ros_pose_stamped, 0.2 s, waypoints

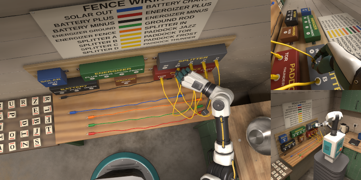R 576 -342 250, 78 26 -57, 7 87 49, 2, tips 15 35 124, 16 60 125, 7 45 65, -10 43 58, -21 41 53. Base. Camera 223 -107 1293, 27 -2 -96, -10 -100 0
pose: {position: {x: 0.5762, y: -0.3424, z: 0.2498}, orientation: {x: 0.140, y: 0.874, z: 0.214, w: 0.413}}
gripper: {position: 0.0020}
thumb: {thumb_x: 0.0148, thumb_y: 0.0354, thumb_z: 0.1236}
index: {index_x: 0.0156, index_y: 0.0603, index_z: 0.1251}
middle: {middle_x: 0.0068, middle_y: 0.0446, middle_z: 0.0650}
ring: {ring_x: -0.0096, ring_y: 0.0425, ring_z: 0.0580}
little: {little_x: -0.0212, little_y: 0.0413, little_z: 0.0526}
base: {forward: 0.0000, left: 0.0000, turn_left: 0.000}

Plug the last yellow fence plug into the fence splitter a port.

pose: {position: {x: 0.5799, y: -0.3422, z: 0.2501}, orientation: {x: 0.141, y: 0.874, z: 0.214, w: 0.413}}
gripper: {position: 0.0000}
thumb: {thumb_x: 0.0155, thumb_y: 0.0415, thumb_z: 0.1221}
index: {index_x: 0.0161, index_y: 0.0542, index_z: 0.1234}
middle: {middle_x: 0.0068, middle_y: 0.0446, middle_z: 0.0652}
ring: {ring_x: -0.0097, ring_y: 0.0425, ring_z: 0.0580}
little: {little_x: -0.0215, little_y: 0.0413, little_z: 0.0519}
base: {forward: 0.0001, left: 0.0000, turn_left: 0.000}
